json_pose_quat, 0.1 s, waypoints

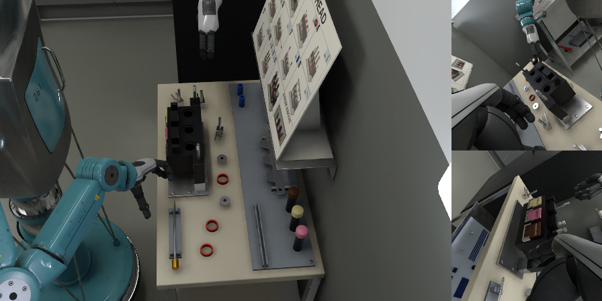R 364 -159 98, 35 -14 -92, 42 91 2, 96, tips 15 -12 123, 24 106 124, 6 100 126. L 509 226 217, 0 0 -100, 0 100 0, 36, tips 15 -21 124, 24 -72 126, 7 -72 125. Base. Camera 447 -846 1075, 7 64 -77, 100 -9 2
{"right": {"position": [0.364, -0.159, 0.098], "rotation": [0.193, 0.211, 0.958, -0.033], "gripper": 0.096, "thumb": [0.015, -0.012, 0.123], "index": [0.024, 0.106, 0.124], "middle": [0.006, 0.100, 0.126]}, "left": {"position": [0.509, 0.226, 0.217], "rotation": [0.000, -0.002, -1.000, 0.000], "gripper": 0.036, "thumb": [0.015, -0.021, 0.124], "index": [0.024, -0.072, 0.126], "middle": [0.007, -0.072, 0.125]}, "base": [0.000, 0.000, 0.000]}

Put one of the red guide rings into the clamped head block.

{"right": {"position": [0.363, -0.159, 0.098], "thumb": [0.015, -0.013, 0.123], "middle": [0.006, 0.106, 0.125]}, "left": {"position": [0.509, 0.227, 0.216], "thumb": [0.015, -0.022, 0.124], "index": [0.024, -0.072, 0.125]}}
